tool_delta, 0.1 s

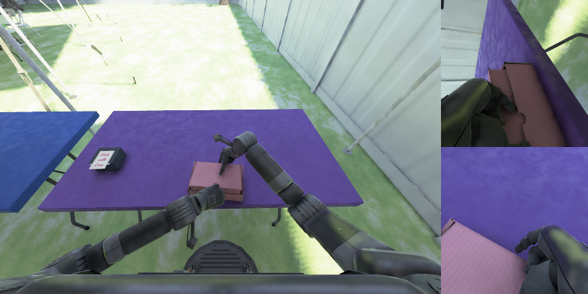R 1 605 402, -37 85 -36, -4 38 93, 57, tips 15 -3 124, 15 93 125, 6 43 74, -10 41 66, -21 39 60. L -37 598 254, -16 79 58, -98 -6 -19, 29, tips 14 -19 124, 13 -83 126, 7 -43 74, -10 -40 66, -22 -39 60. Base. Head 0 49. Camera 1452, 0 75 66, 100 0 0

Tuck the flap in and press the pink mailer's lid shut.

R498500502499500499496t496505501i500500500m500500500r500500500l500500500 L499500500500500499497t500500500i501506500m500500500r500500500l500500500 B500500500
